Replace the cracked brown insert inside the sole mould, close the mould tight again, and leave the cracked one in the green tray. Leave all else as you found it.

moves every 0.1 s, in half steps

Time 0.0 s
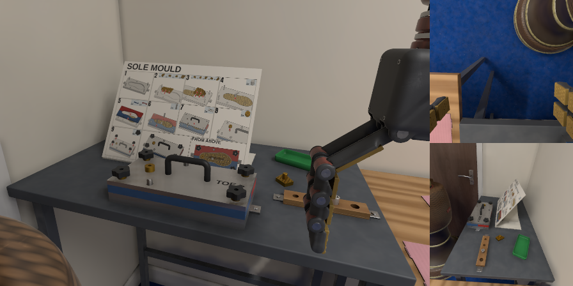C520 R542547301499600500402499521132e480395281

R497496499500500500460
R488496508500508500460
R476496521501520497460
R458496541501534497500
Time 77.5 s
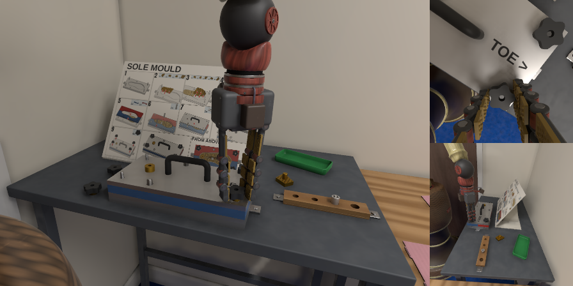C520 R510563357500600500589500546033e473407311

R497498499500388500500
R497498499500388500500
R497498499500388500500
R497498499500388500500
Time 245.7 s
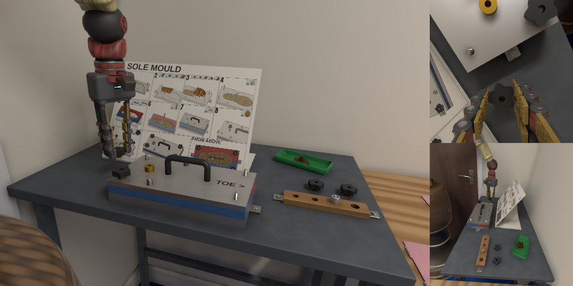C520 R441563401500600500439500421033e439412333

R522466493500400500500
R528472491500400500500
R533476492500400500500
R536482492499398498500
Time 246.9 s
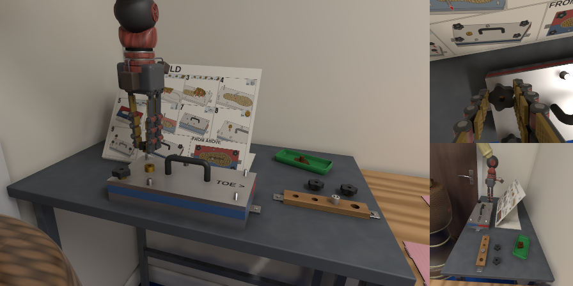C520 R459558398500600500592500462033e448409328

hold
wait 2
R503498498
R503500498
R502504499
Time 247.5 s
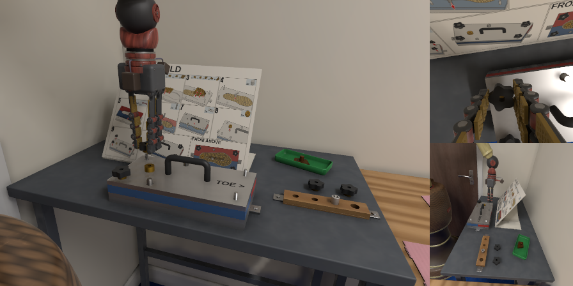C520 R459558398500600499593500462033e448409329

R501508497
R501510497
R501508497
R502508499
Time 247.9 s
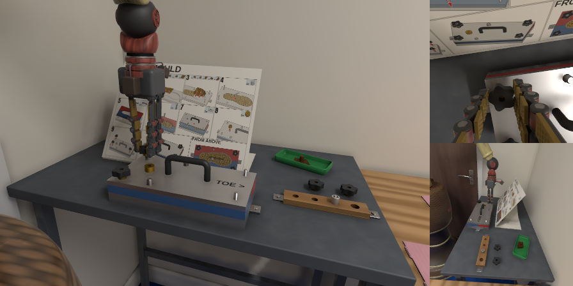C520 R458561398500600499593500462033e448411330

R502508499
R502506496
R503500498
R503498498502500499500
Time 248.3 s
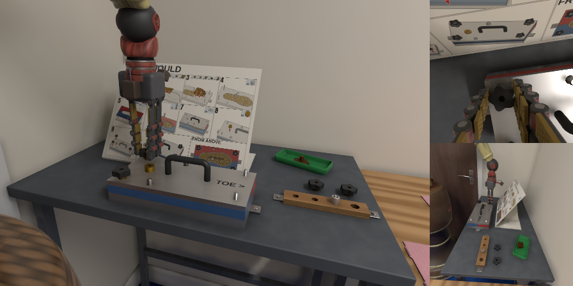C520 R458562398500600499593500462033e448411331

hold
hold
R503498498500530500500
R503498498500574500500
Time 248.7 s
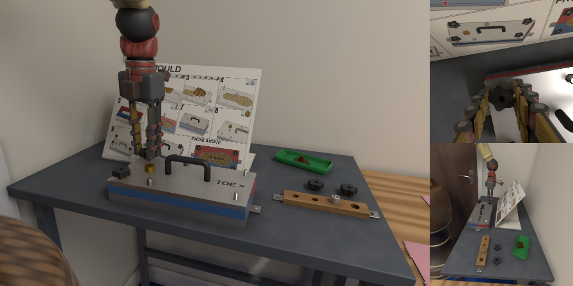C520 R458562398500600500592500460033e448411331

R503500498500602500500
R503500498500610500500
R505498497500612500500
R505498497501612502500
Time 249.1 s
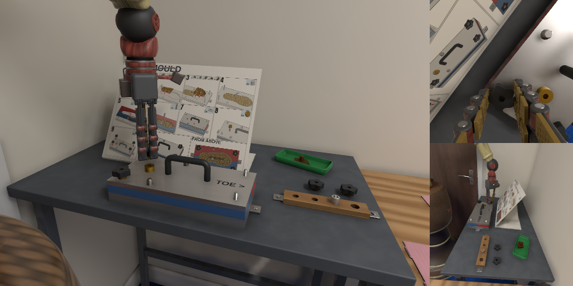C520 R458562398500600500532500405033e448412331

R504498495500612500500
R504498495500612500500
R504498495500614500500
R504498495500614500500
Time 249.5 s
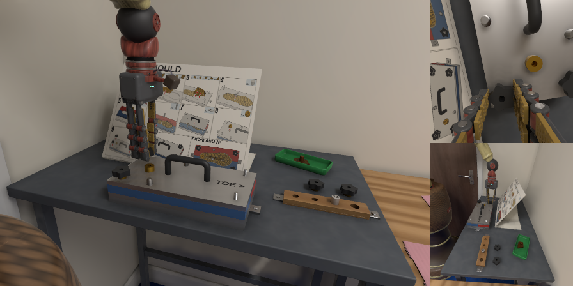C520 R459562398500600500451500413033e448411331

R504498495500612500500
R504498495500612500500
R502498496500612500500
R502498496500612500500
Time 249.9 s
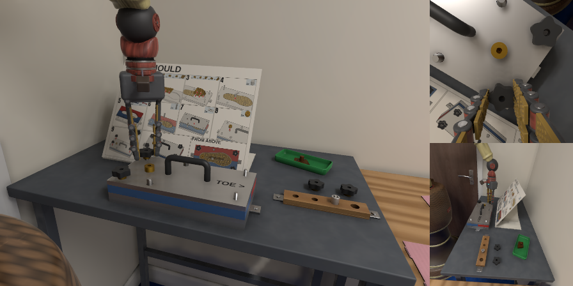C520 R459562398500600500406500467033e448411331

R502498496500612500500
R502498496500612500500
R502498496501612502500
R502498496501612502500
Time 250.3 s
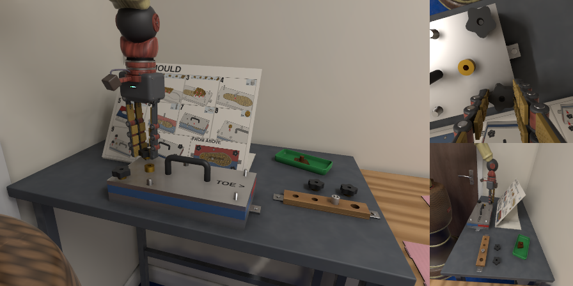C520 R459562398500600500417500556033e448411331

R502498496500612500500
R501498497500612500500
R501498497501612502500
R501498497501612502500
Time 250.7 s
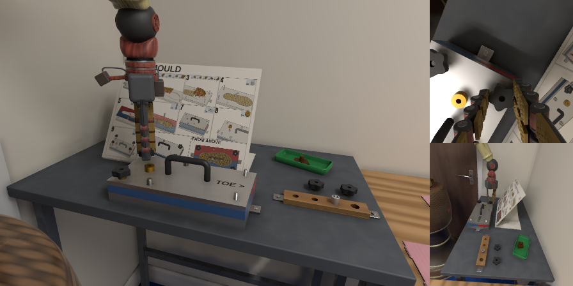C520 R458563398500600500486500599033e448411331

R501496497500610500500
R501496497500610500500
R502496499501612502500
R502496499500612500500
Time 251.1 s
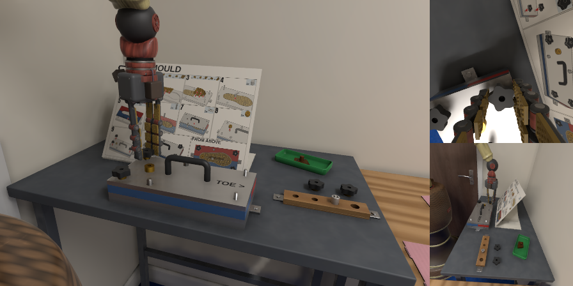C520 R458563398500600500555500583033e448411331

R502496499500610500500
R503496498500610500511
R503496498500584500500
R503496498500542500500
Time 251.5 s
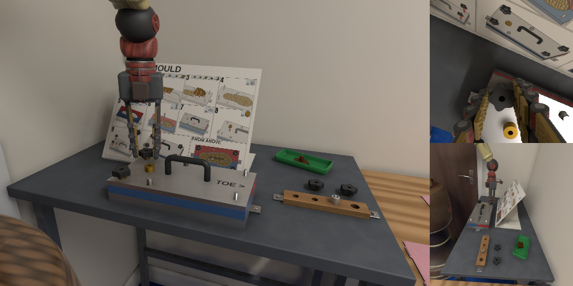C520 R458563398500600499599500513033e448412331

R503496498500514500500
hold
hold
hold
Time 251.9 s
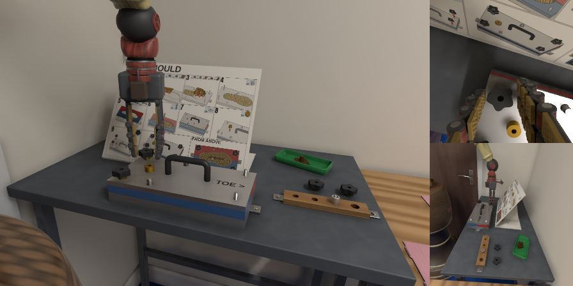C520 R459562398500600499600500506044e448412331

hold
R501498497502492499500
R501498497502454499500
R501496497500414500500
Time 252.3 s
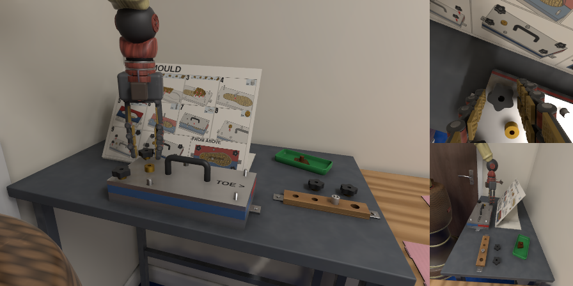C520 R458563398501600500598500520044e448411331

R502496499500396500500
R503496498500394500500
R502496496500392500500
R501496497500392500500
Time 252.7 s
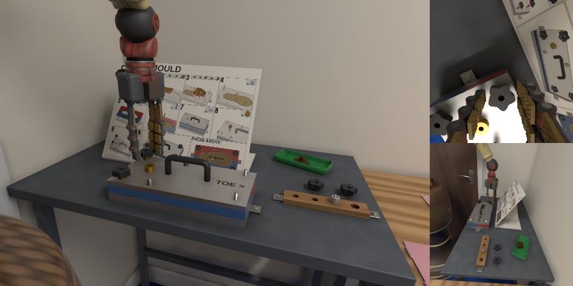C520 R459562398500600500554500584044e448411331

R501498497500392500500
R502498499500392500500
R503496498500392500500
R503496498500392500500
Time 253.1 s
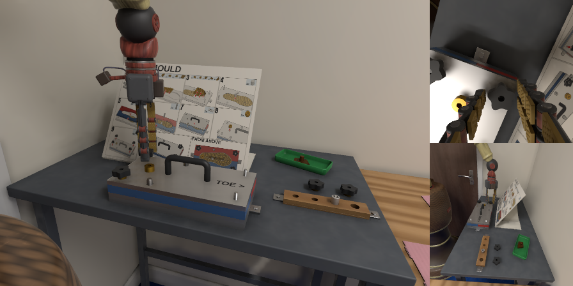C520 R459563398500600500477500597044e448411331

R502496496500392500500
R501498497499392498500
R501498497501392497500
R502496499500392500500
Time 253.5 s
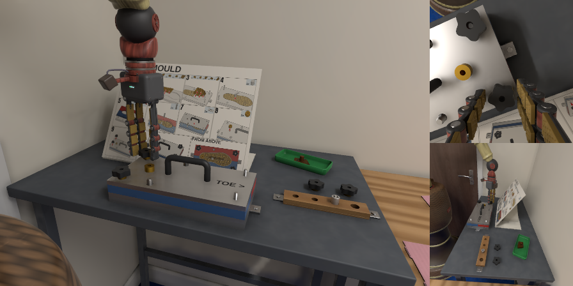C520 R459563398501600500414500550044e448411331

R502496499500392500500
R502496499500394500500
R502498496500394500500
R502496496500392500500
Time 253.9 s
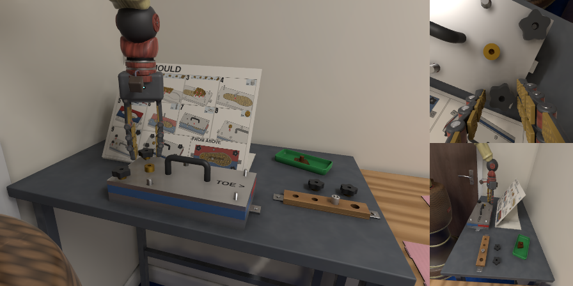C520 R459563398500600500404500473044e448411331

R501496497500392500500
R502496499502392499500
R502498499502392499500
R501498497500392500500
